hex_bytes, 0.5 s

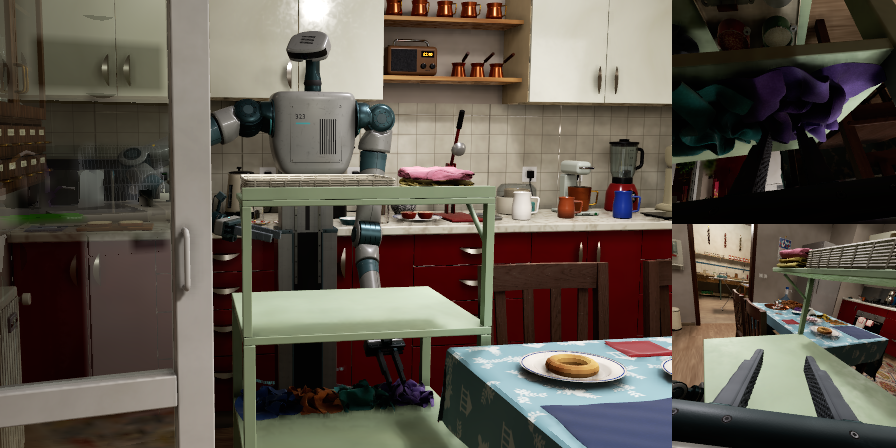R -190 309 2266, 94 17 -31, -31 0 -95, 60. L 196 782 2336, 23 58 -78, 96 0 28, 36. Base. Camera 1301, 0 12 99, 100 -1 0

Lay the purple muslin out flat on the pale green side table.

80080080080080080088B82E80890A7F28167E2B82800800800
